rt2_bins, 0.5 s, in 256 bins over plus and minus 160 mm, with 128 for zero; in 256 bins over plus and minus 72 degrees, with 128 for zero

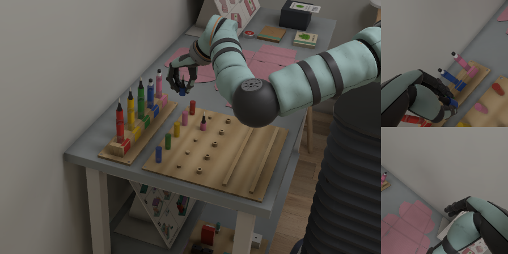R 419 -157 423, 0 0 -100, 100 0 0, 81, tips 13 -10 103, 18 89 104, 3 90 105. L 536 225 125, -1 0 -100, -99 -10 1, 11, tips 13 -26 104, 20 -49 105, 5 -50 105. Base. Camera -19 1213 765, 39 -73 -56, -87 -50 5

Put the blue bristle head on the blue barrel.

0 128 128 128 128 128 128 0 128 128 128 128 128 128 128 128 128 188 125 146 128 128 177 255 128 128 128 128 128 128 128 128 128 128 128 128
